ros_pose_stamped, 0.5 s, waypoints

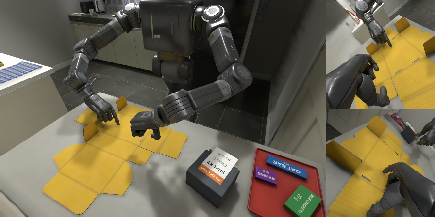R 472 -96 12, 1 0 -100, -4 100 0, 73, tips 15 -13 123, 15 106 123, 6 44 74, -10 40 66, -21 39 60. L 526 161 87, 0 -13 -99, -4 99 -13, 27, tips 16 -18 107, 16 -77 108, 6 -44 74, -10 -40 66, -22 -39 60. Base. Camera 860 433 537, -68 -39 -62, -48 88 -3
right_pose: {position: {x: 0.4718, y: -0.0962, z: 0.0121}, orientation: {x: -0.020, y: 1.000, z: 0.001, w: 0.005}}
right_gripper: {position: 0.0730}
right_thumb: {thumb_x: 0.0151, thumb_y: -0.0130, thumb_z: 0.1228}
right_index: {index_x: 0.0154, index_y: 0.1064, index_z: 0.1229}
right_middle: {middle_x: 0.0059, middle_y: 0.0437, middle_z: 0.0739}
right_ring: {ring_x: -0.0099, ring_y: 0.0404, ring_z: 0.0662}
right_little: {little_x: -0.0211, little_y: 0.0392, little_z: 0.0595}
left_pose: {position: {x: 0.5262, y: 0.1611, z: 0.0867}, orientation: {x: 0.022, y: -0.997, z: 0.067, w: 0.002}}
left_gripper: {position: 0.0275}
left_thumb: {thumb_x: 0.0161, thumb_y: -0.0176, thumb_z: 0.1066}
left_index: {index_x: 0.0161, index_y: -0.0767, index_z: 0.1078}
left_middle: {middle_x: 0.0060, middle_y: -0.0436, middle_z: 0.0745}
left_ring: {ring_x: -0.0098, ring_y: -0.0398, ring_z: 0.0663}
left_little: {little_x: -0.0215, little_y: -0.0393, little_z: 0.0597}
base: {forward: 0.0000, left: 0.0000, turn_left: 0.000}

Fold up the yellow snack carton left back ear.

right_pose: {position: {x: 0.4694, y: -0.0968, z: -0.0008}, orientation: {x: -0.018, y: 1.000, z: -0.001, w: 0.000}}
right_gripper: {position: 0.0583}
right_thumb: {thumb_x: 0.0149, thumb_y: -0.0018, thumb_z: 0.1258}
right_index: {index_x: 0.0144, index_y: 0.0923, index_z: 0.1264}
right_middle: {middle_x: 0.0058, middle_y: 0.0437, middle_z: 0.0738}
right_ring: {ring_x: -0.0100, ring_y: 0.0403, ring_z: 0.0652}
right_little: {little_x: -0.0216, little_y: 0.0394, little_z: 0.0592}
left_pose: {position: {x: 0.5459, y: 0.1751, z: 0.0049}, orientation: {x: 0.021, y: -0.998, z: 0.055, w: 0.000}}
left_gripper: {position: 0.0285}
left_thumb: {thumb_x: 0.0162, thumb_y: -0.0177, thumb_z: 0.1066}
left_index: {index_x: 0.0156, index_y: -0.0762, index_z: 0.1079}
left_middle: {middle_x: 0.0060, middle_y: -0.0436, middle_z: 0.0746}
left_ring: {ring_x: -0.0098, ring_y: -0.0398, ring_z: 0.0664}
left_little: {little_x: -0.0214, little_y: -0.0394, little_z: 0.0597}
base: {forward: 0.0002, left: -0.0002, turn_left: 0.000}
